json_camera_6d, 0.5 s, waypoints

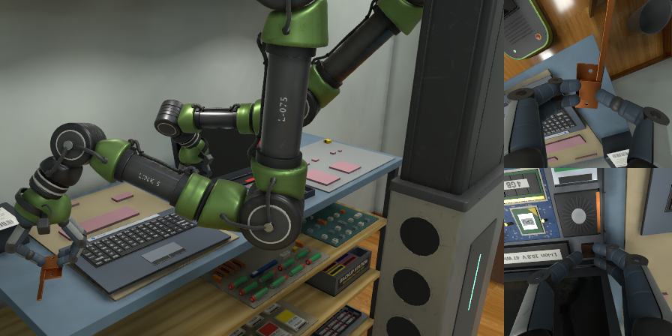R -164 62 1367, -2 93 36, -73 23 -64, 15, tips 0 -16 146, 12 15 147, -12 16 147. L -363 174 861, -2 93 36, -96 9 -28, 19, tips 0 18 129, 12 -17 131, -12 -17 131. Base. Camera 1441, 2 -93 -36
{"right": {"position": [-0.164, 0.062, 1.367], "rotation": [0.684, 0.273, -0.676, -0.729, 0.234, -0.643], "gripper": 0.015, "thumb": [0.000, -0.016, 0.146], "index": [0.012, 0.015, 0.147], "middle": [-0.012, 0.016, 0.147]}, "left": {"position": [-0.363, 0.174, 0.861], "rotation": [0.294, 0.349, -0.890, -0.956, 0.086, -0.281], "gripper": 0.019, "thumb": [0.000, 0.018, 0.129], "index": [0.012, -0.017, 0.131], "middle": [-0.012, -0.017, 0.131]}, "base": [0.000, 0.000, 0.000]}

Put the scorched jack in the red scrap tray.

{"right": {"position": [-0.165, 0.074, 1.372], "rotation": [0.684, 0.272, -0.677, -0.729, 0.236, -0.643], "gripper": 0.015, "thumb": [0.000, -0.016, 0.146], "index": [0.012, 0.015, 0.147], "middle": [-0.012, 0.015, 0.147]}, "left": {"position": [-0.363, 0.174, 0.861], "rotation": [0.294, 0.348, -0.890, -0.956, 0.086, -0.282], "gripper": 0.004, "thumb": [0.000, 0.011, 0.126], "index": [0.012, -0.012, 0.128], "middle": [-0.012, -0.010, 0.127]}, "base": [0.000, 0.000, 0.000]}
